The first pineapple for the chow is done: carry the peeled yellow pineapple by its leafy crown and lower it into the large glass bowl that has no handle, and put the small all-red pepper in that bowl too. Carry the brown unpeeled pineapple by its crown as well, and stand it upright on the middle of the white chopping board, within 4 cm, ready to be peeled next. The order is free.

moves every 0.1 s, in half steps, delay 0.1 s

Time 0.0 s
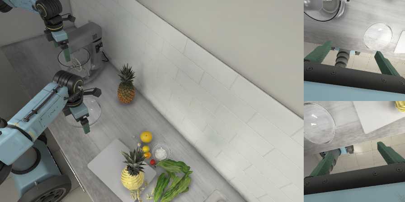C551 R450673359500600501563500422110e420619290 L416658437500600499563499422110e350615471

hold
R503502501502500496500 L497494502
R507506500505502492500 L492484505
R516518499510506486500 L480478513
R530530495516510481500 L464480522
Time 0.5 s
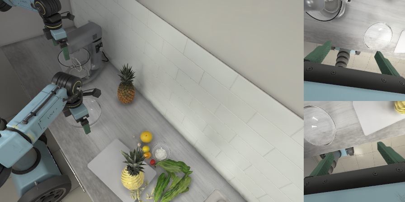C551 R452674359504600503562500422110e420620289 L414655438500600499563499422110e349614471

R537538491517514478500 L457486529
R540540485516514476500 L455494530
R541540482514510477500e487562463 L459500525
R538536479514508477500e465508470 L471500518
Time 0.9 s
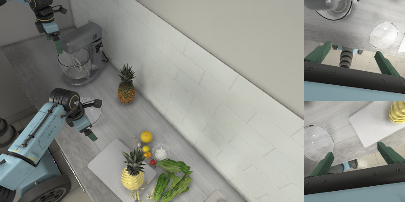C551 R460683356521597515554501416110e420636281 L405653444500600499563499422110e341612479

R537532472512508478500 L480500513
R536532466513508475500 L486500508
R540532459515508472500
R540528451517504471500
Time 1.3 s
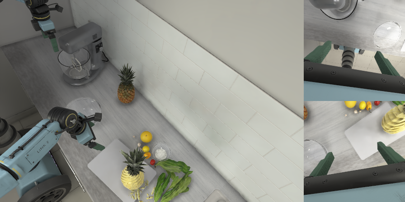C551 R469690350540589523549500413110e410634275 L401653447500600499563499422110e337612483

R538524448517502471500
R533518447516500469500
R530514446518500468500
R530508446519498470500
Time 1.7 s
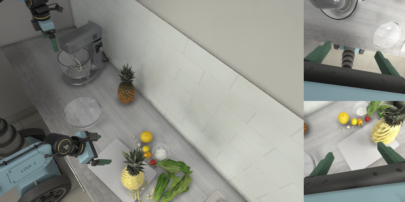C551 R477695338560573532548500412110e398628270 L401653447500600499563499422110e337612483

R527504445517496471500
R523502446516494469500
R522498444516494469500
R521496447517494471500
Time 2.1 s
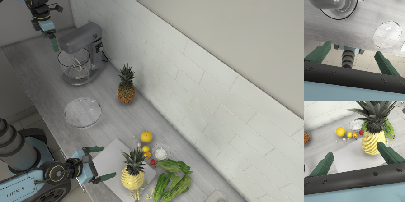C551 R483695326574552543551500414110e388635264 L401653447500600499563499422110e337612483

R519494451518492472500
R517490452518490472500
R518488453518492472500
R518486461518492472500
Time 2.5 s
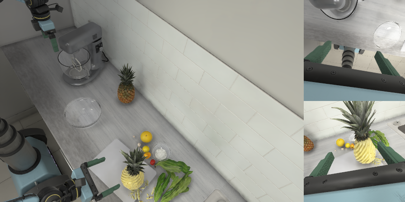C551 R487693315579529554556500417110e380648260 L401653447500600499563499422110e337612483

R518486468519492474500
R519488481517494478500
R518490496511496484500
R511494503506498491500
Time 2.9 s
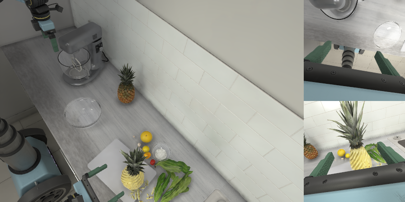C551 R491691309579506560560500420110e379660259 L401653447500600499563499422110e337612483

hold
R500500500
hold
hold
R508500505
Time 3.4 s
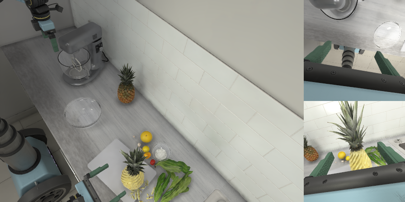C551 R492690310579503561561500421110e381662259 L401653447500600499563499422110e337612483

R518498514
R535498526
R547500534
R548500536
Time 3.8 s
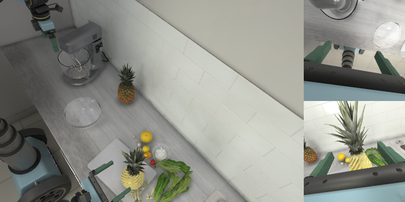C551 R498690314579503561561500421110e385663260 L401653447500600499563499422110e337612483

R541500531
R536500527
R535502526
R531502523
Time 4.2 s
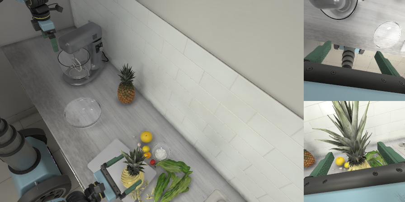C551 R507690320579503561561500421110e395666263 L401653447500600499563499422110e337612483

R527500521
R517502513
R508500505
hold
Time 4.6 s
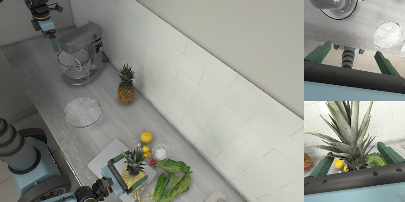C551 R512690324579503561561500421110e401667266 L401653447500600499563499422110e337612483

R500500500500502500497
hold
R498500501500500500497
hold
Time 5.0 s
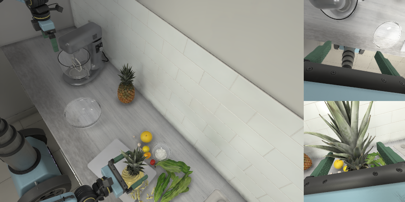C551 R512690324580504560560500420104e401667266 L401653447500600499563499422110e337612483

R500500500500500500497
hold
R500500500500500500497
hold
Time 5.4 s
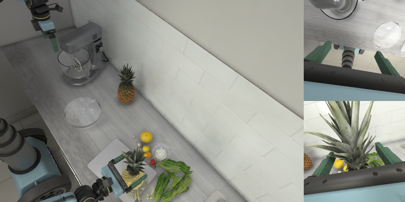C551 R512690324580504560560500420098e401667266 L401653447500600499563499422110e337612483

R502498499500500500497
hold
R500500500500500500497
hold
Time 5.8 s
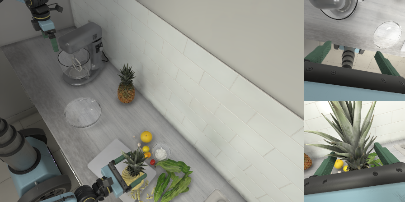C551 R512690324580504560560500420093e401667266 L401653447500600499563499422110e337612483

R499500498500500500497
hold
R502500499500500500497
hold
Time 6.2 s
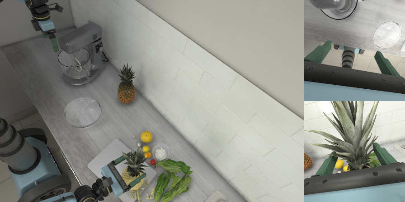C551 R512690324580504560561500420087e401667266 L401653447500600499563499422110e337612483

R500500500500500500497
hold
R500498500502500499497
hold
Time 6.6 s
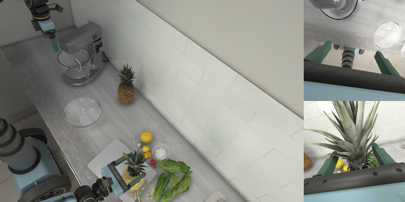C551 R512691324580504560560499420084e401667266 L401653447500600499563499422110e337612483

R500498500501500502497
hold
hold
hold
R498496501502500499497
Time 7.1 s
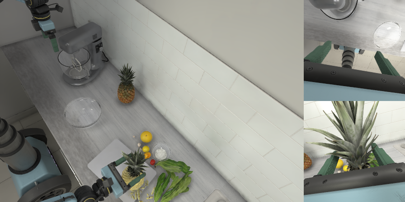C551 R512691324580504560560500420082e401667266 L401653447500600499563499422110e337612483

hold
R499494503
L498500501
hold
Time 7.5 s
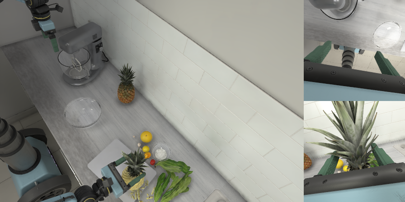C551 R512691324580504560560500420082e401667266 L401653447500600499563499422110e337612483

hold
R496480505500496500495
R491464512500490500500
R476452541502480499500
R461446569502470499500
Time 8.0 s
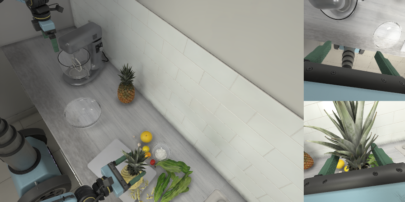C551 R511688325577504563563500422080e401664266 L402653447500600499563499422110e337613483

R451444587502466499495
R445448593500466500500
R439452595500466500500
R437454591502468499500
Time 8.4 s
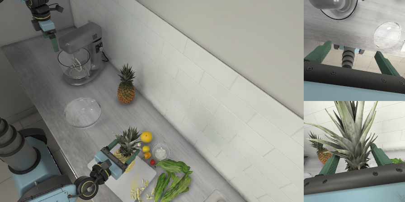C551 R501678343560504580580500440078e403656267 L402653447500600499563499422110e337612483

R434456588502468499495e514494508
R432456587501468497500
R431458585502468499500
R428460585502466499500
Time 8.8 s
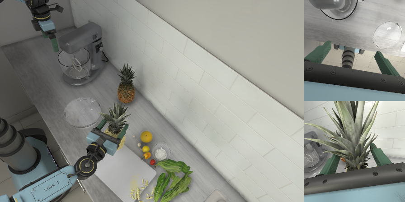C551 R487670363539504592592500461076e407654268 L401653447500600499563499422110e337613483

R424462582502466499495
R421462577500466500500
R417464575500464500500
R413468573502464499505
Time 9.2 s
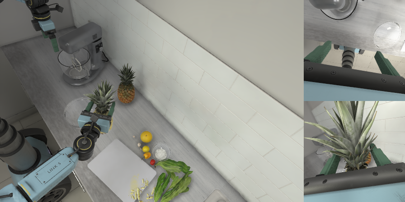C551 R470663381513504599599500487075e413653272 L401653447500600499563499422110e337613483

R411472569503464501500
R408474564501464502500
R409482561500464500500
R415490557502466499505
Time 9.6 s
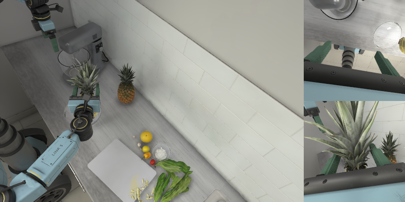C551 R450658397485504599599500515074e421655278 L401653447500600499563499422110e337613483

R436496545503476501500
R460498530501486502500
R481498514500494500500
R493496504500498500500
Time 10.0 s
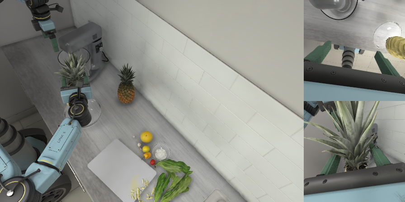C551 R436657407467503594594500533073e428660285 L401653447500600499563499422110e337613483

hold
hold
R500496500501500502505
hold
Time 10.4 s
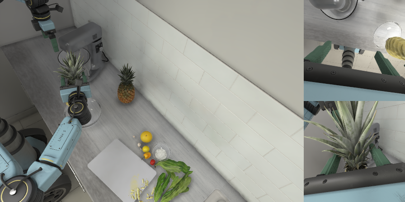C551 R435658408466504594594500534073e429660286 L401653447500600499563499422110e337613483

hold
hold
hold
hold
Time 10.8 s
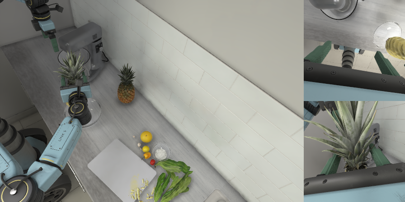C551 R435658408466503594594500534072e429660286 L401653447500600499563499422110e337613483

R500510500502500499500
R501526502503500498500
R500546504505500497500
R500560504505500497500e505510504
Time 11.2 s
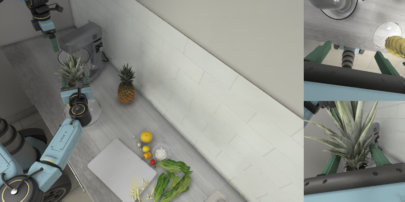C551 R436661408466503594594499534072e429661286 L401653447500600499563499422110e337613483

R499568503505500497500e505512508
R498566501505500497500e505516508
R497562499
R498550501502500499505
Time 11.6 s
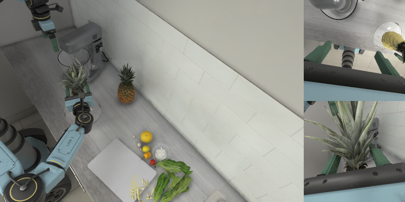C551 R436676409466500594594494534072e430664288 L401653447500600499563499422110e337612483

R498536501
R497522499502500499500
R497514499
R498510501502498499500
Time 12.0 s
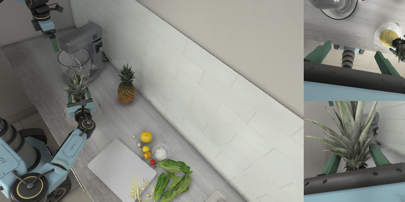C551 R436686409466499594594493534072e431667289 L401653447500600499563499422110e337613483

R498504501
hold
R499496498500500500505
hold
hold
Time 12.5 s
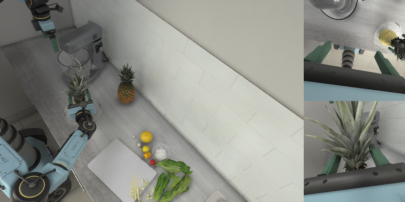C551 R436688409465499594594492534071e431668290 L401653447500600499563499422110e337613483

R498494501
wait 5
R499496498
hold
hold
hold
R498498501
R498502501
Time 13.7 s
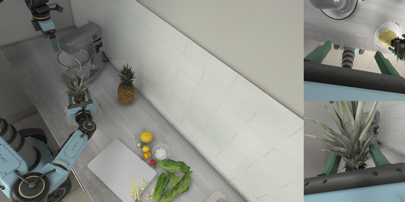C551 R436688409465499594594492534070e431668290 L401653447500600499563499422110e337613483

R499506498
R499506498
R497506499
R498506501
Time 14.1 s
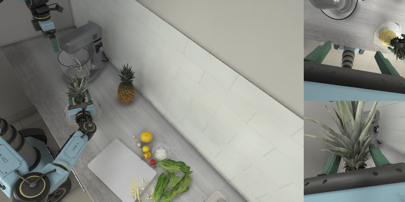C551 R436690409466499594594492534070e431669290 L401653447500600499563499422110e337613483

R498506501
R500506500
R499508498501500502505
R498510501501500502505
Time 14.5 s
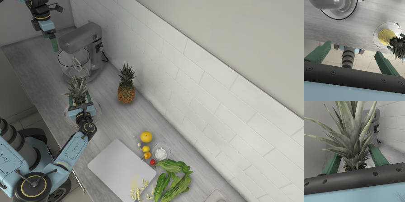C551 R436692409465499594594492534069e431670290 L401653447500600499563499422110e337613483

R500494500500500500505
R500490500497500499505
hold
R498492501502500499505
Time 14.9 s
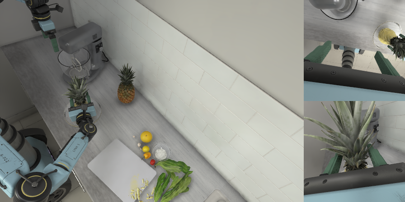C551 R436692409465499594594492534063e431670290 L401653447500600499563499422110e337613483

hold
R498494501501500502505
hold
hold
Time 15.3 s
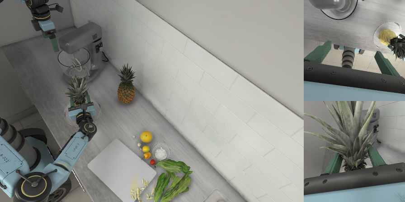C551 R436692409466499594594492534061e431670290 L401653447500600499563499422110e337613483

hold
R499498498500500500540
R499498498500500500540
R497498499500500500540
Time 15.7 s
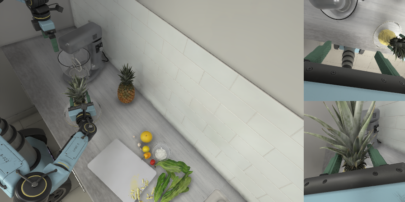C551 R436692409466499594594492534071e431670290 L401653447500600499563499422110e337613483

hold
R500500500
hold
R505504490
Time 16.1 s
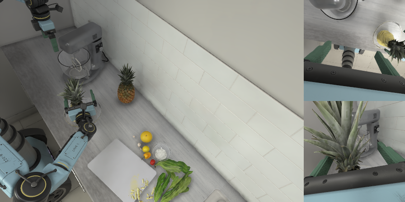C551 R436691409465499594594491534110e431670290 L401653447500600499563499422110e337613483

R510502475
R516502454
R523502434
R530500423498502501495
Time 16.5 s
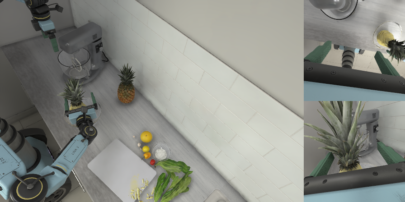C551 R438692404466499594594492534110e429667287 L401653447500600499563499422110e337613483

R530500420
R532504426492506498495
R538506436480514494500
R544508447472520494495
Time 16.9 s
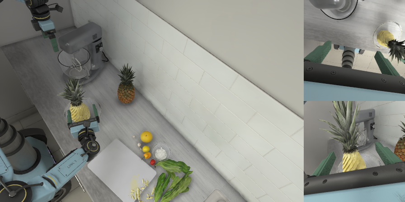C551 R445692387468502595595493532101e423659280 L401653447500600499563499422110e337613483

R548508456471520495500
R548508461471520495495
R552508463471520495500
R552510463470520497495
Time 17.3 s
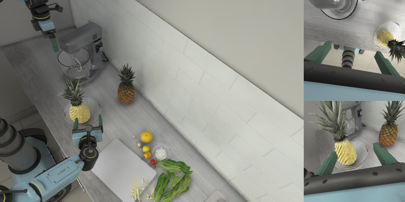C551 R455694376483523596598494519091e416651275 L401653447500600499563499422110e337613483

R553510465468520498500
R554510466469520500495
R557510467469522500500
R559510466471522502495e502490503
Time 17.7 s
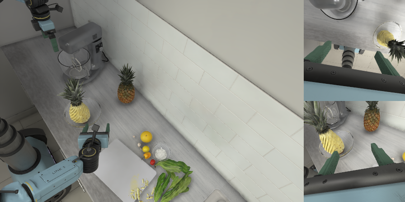C551 R467696368498545589600495505081e414646274 L401653447500600499563499422110e337613483

R559510466472522504500
R561512465473524502495
R561514465473524505500
R562514467474526507495
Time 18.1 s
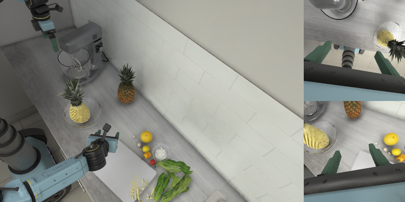C551 R480698361511563577599496488071e416644276 L401653447500600499563499422110e337613483

R564514467475526506500
R564516467476526508495
R564516467477528509500
R567518468479530508495
